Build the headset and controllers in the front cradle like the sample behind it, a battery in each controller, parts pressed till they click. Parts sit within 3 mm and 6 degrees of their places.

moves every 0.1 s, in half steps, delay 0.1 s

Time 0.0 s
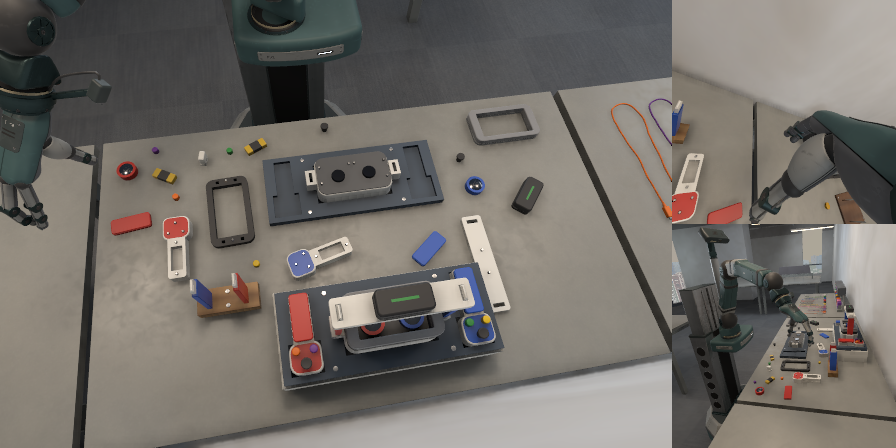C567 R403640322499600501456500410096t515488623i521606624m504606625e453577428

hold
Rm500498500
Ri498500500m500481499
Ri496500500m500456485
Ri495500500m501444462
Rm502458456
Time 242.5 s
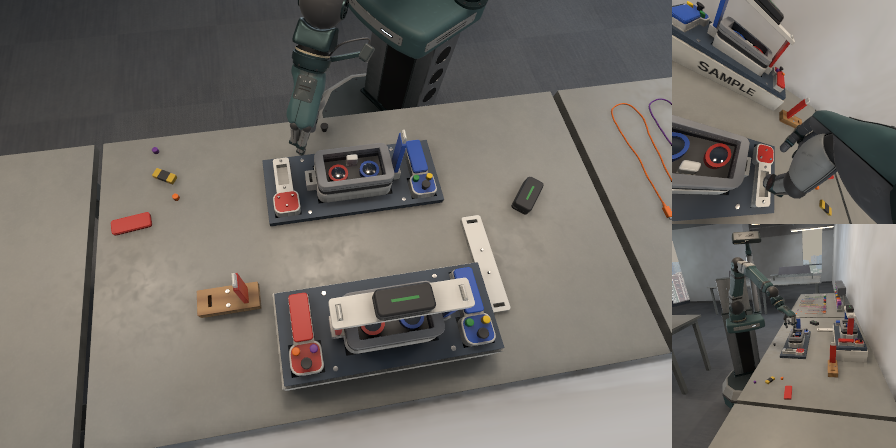C567 R485669364496600500464498407025t515519624i515575625m506543575e524576462

R369550481498522499500
R372552480498520499500
R372554480497518501500
R372554480497518501500
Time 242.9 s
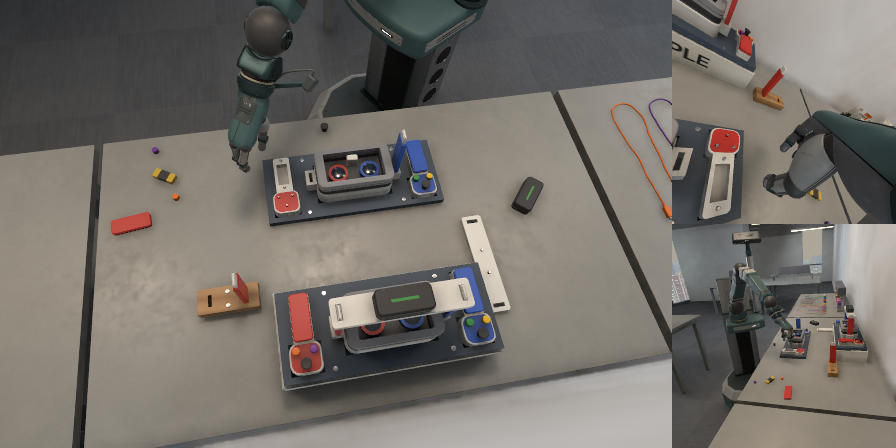C567 R459679359497600500450498413025t515519624i515575625m506543575e511587451

R374556481497518501500
R378558482497516501500
R386556484497514501500
R398552484497512501500
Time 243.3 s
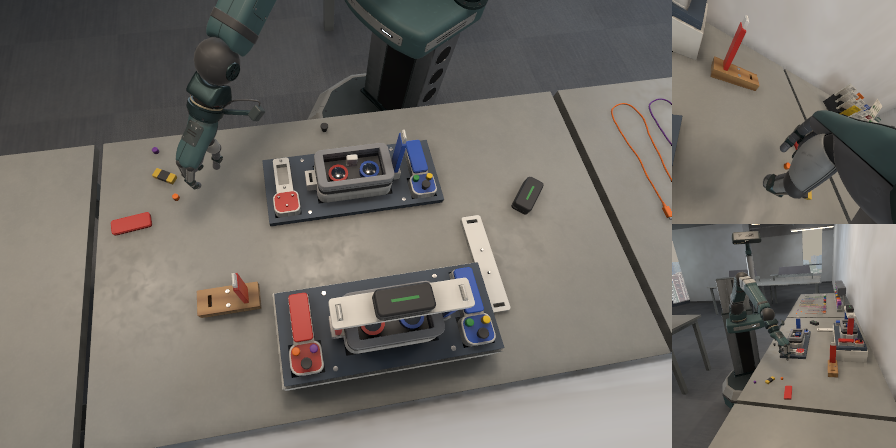C567 R433690355497600499440498420025t515519624i515575625m506543575e497602442

R421542487497510501500
R443532492
R467520497499504502500
hold
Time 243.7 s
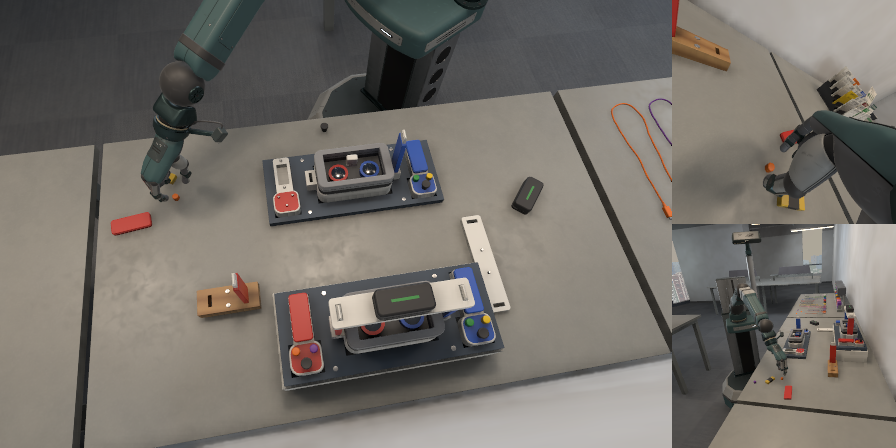C567 R418697352497600499435497424025t515519624i515575625m506543575e490614439

hold
hold
R501514498t500505500i500495500
R501528498
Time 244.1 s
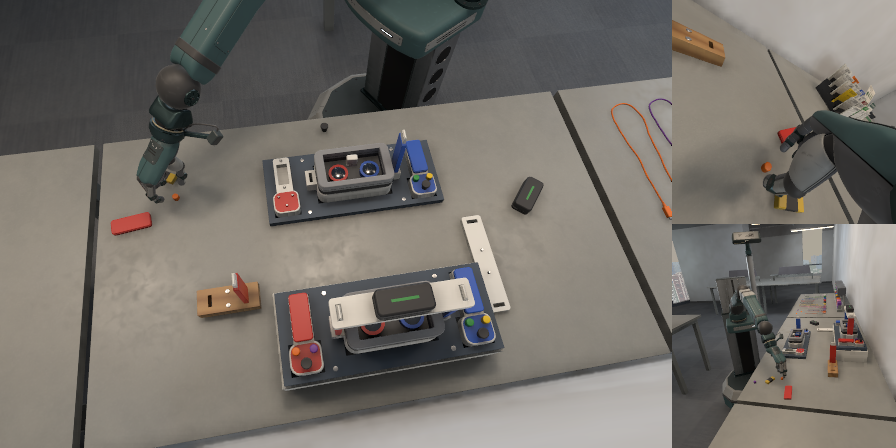C567 R418698352497600498435497424025t515519624i515575625m506543575e490614439

R501534498500500500500i500495500
R500528500t500504500i500495500
R502514501i500495500
Rt500503500i500495500
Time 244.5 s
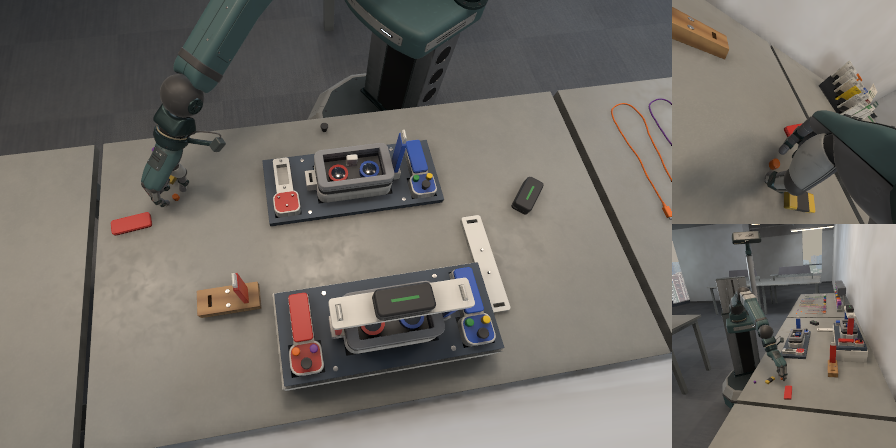C567 R418704352497600498435497424017t515524624i515568625m506543575e489617438

Rt500503500i500495500
Rt500504500i500495500
Ri500495500
Rt500504500i500494500
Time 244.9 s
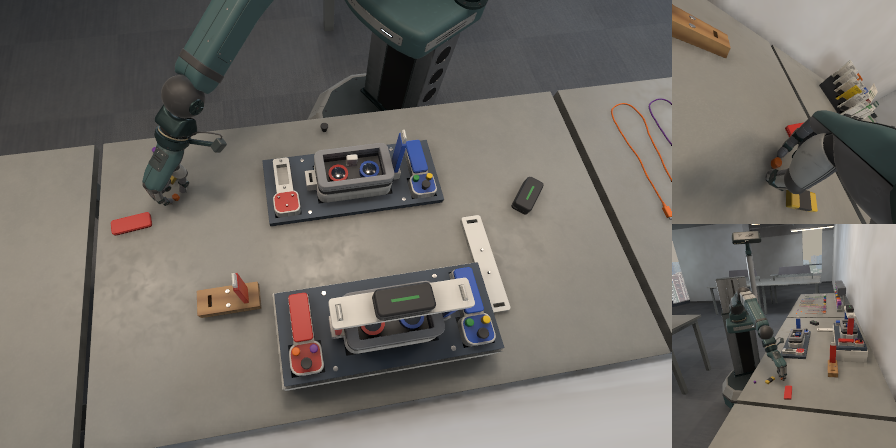C567 R418704352497600498435497424011t515527624i515562626m506543575e489616438

Rt500504500i501494500
Rt500504500i501494500
Rt500505500i501494500
Rt500501499i500498499
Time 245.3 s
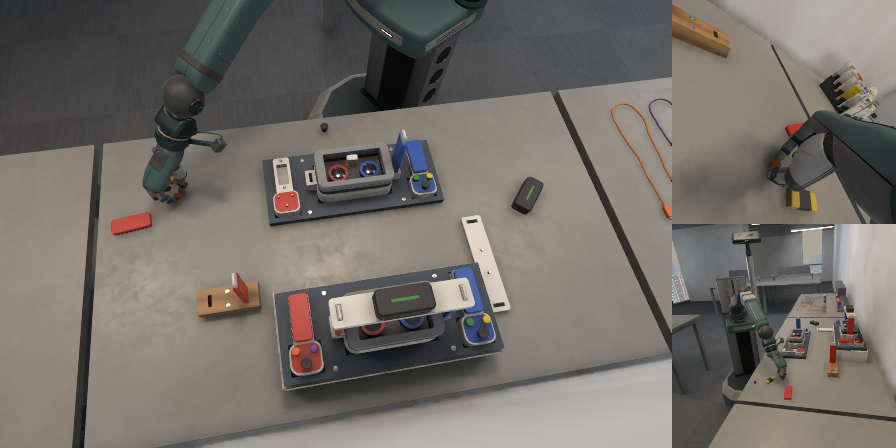C567 R418704352497600498435497424005t515530625i516556626m506543575e489616438

R501500498t501505499i501495498m500500499
R510492497500498500500t501509497i502491496m500500497
R525478497500496500500t501510498i501491497
R553468498500492500500m500500497
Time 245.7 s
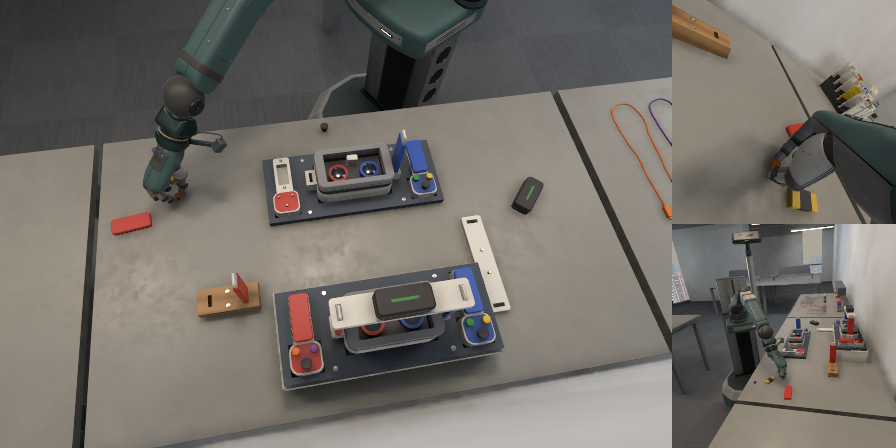C567 R420703352497600499436497423003t515531624i517555625m506543573e490614438

R580466496500490500500m500500497
R607466492500486500500m500500497
R625466490500484500500m500500497
R633468492500482500500t501508498m500500497
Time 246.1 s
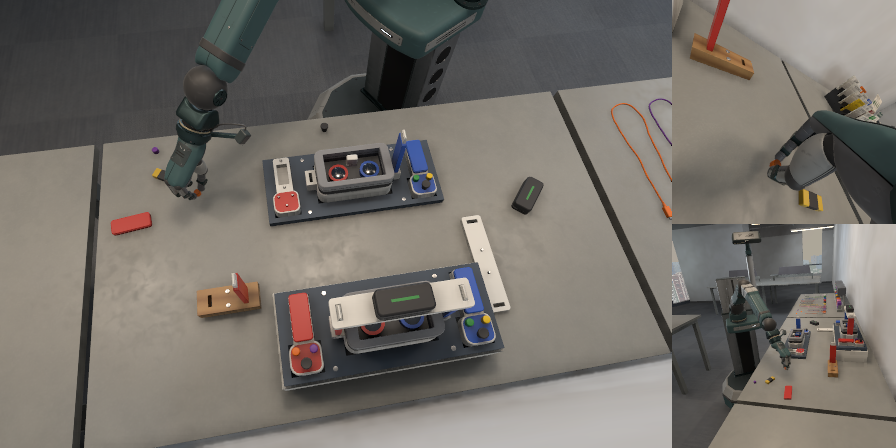C567 R438696351496600498442496418003t515531624i516555626m506543569e501601441

R634472490501480498500
R626480489501482498500m500500497
R614488490501482498500
R591498494501486498500m500500497
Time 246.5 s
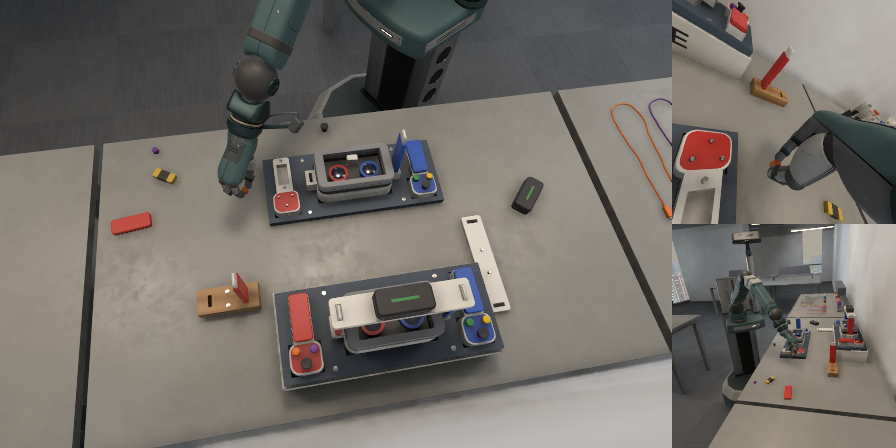C567 R467691349497600497455496411003t515531624i516555626m507544566e513591443

R563506493501490498500
R535508495
Rm500501499
hold
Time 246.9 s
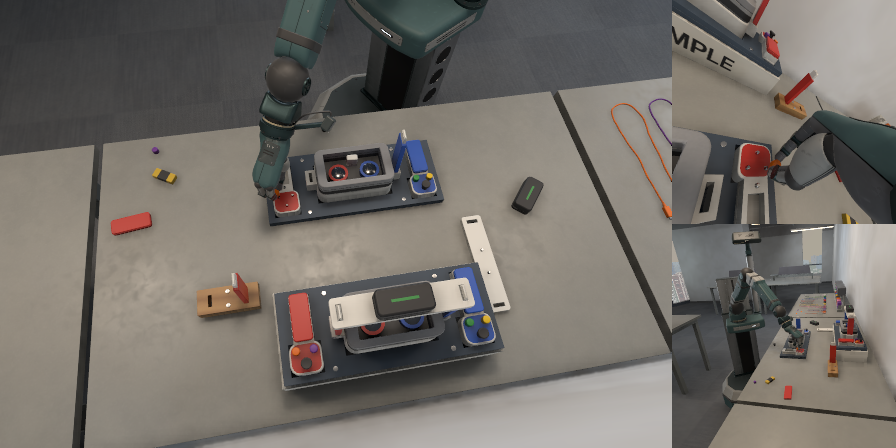C567 R475692348497600498459497409003t515531624i516555626m507544564e516590443

hold
R500506500
R500510500
R500510500
